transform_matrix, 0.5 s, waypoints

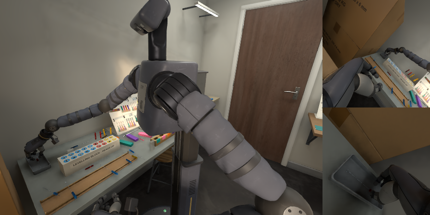R 677 -365 38, 16 -31 -94, 89 45 0, 6, tips 15 32 124, 15 62 126, 7 44 74, -10 40 66, -21 40 59. L 280 162 151, -17 -96 -24, -99 16 5, 6, tips 15 -32 125, 15 -62 125, 7 -44 74, -10 -40 66, -21 -39 59. Base. Camera 253 577 603, -34 -88 -32, -94 35 1
right matrix: -0.425 0.891 0.156 0.677 0.837 0.453 -0.306 -0.365 -0.344 0.000 -0.939 0.038; gripper: 0.006; thumb: 0.015 0.032 0.124; index: 0.015 0.062 0.126; middle: 0.007 0.044 0.074; ring: -0.010 0.040 0.066; little: -0.021 0.040 0.059
left matrix: 0.008 -0.986 -0.166 0.280 -0.245 0.159 -0.956 0.162 0.970 0.049 -0.240 0.151; gripper: 0.006; thumb: 0.015 -0.032 0.125; index: 0.015 -0.062 0.125; middle: 0.007 -0.044 0.074; ring: -0.010 -0.040 0.066; little: -0.021 -0.039 0.059
base: 0.000 0.000 0.000

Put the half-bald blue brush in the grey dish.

right matrix: -0.632 0.773 0.054 0.584 0.769 0.634 -0.084 -0.192 -0.099 -0.012 -0.995 0.091; thumb: 0.015 0.033 0.124; middle: 0.006 0.044 0.074
left matrix: 0.008 -0.986 -0.166 0.280 -0.245 0.159 -0.956 0.162 0.970 0.048 -0.240 0.151; gripper: 0.007; index: 0.015 -0.063 0.125; middle: 0.007 -0.044 0.073
